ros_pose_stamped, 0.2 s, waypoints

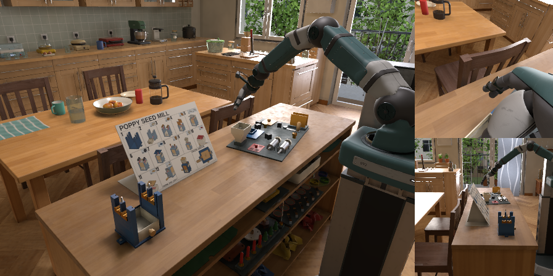R -132 -707 1018, 37 -30 -88, -81 -57 -15, 96, tips 15 -12 123, 24 106 124, 6 106 125. Base. Camera 963 147 1474, -66 -63 -42, -69 72 1
pose: {position: {x: -0.1323, y: -0.7068, z: 1.0181}, orientation: {x: 0.852, y: -0.463, z: 0.242, w: 0.042}}
gripper: {position: 0.0960}
thumb: {thumb_x: 0.0150, thumb_y: -0.0120, thumb_z: 0.1228}
index: {index_x: 0.0236, index_y: 0.1056, index_z: 0.1244}
middle: {middle_x: 0.0063, middle_y: 0.1064, middle_z: 0.1254}
base: {forward: 0.0000, left: 0.0000, turn_left: 0.000}

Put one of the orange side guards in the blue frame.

pose: {position: {x: -0.1313, y: -0.7056, z: 1.0186}, orientation: {x: 0.852, y: -0.463, z: 0.241, w: 0.043}}
thumb: {thumb_x: 0.0148, thumb_y: -0.0117, thumb_z: 0.1227}
index: {index_x: 0.0229, index_y: 0.1057, index_z: 0.1241}
middle: {middle_x: 0.0065, middle_y: 0.1067, middle_z: 0.1254}
base: {forward: -0.0108, left: 0.0000, turn_left: 0.001}
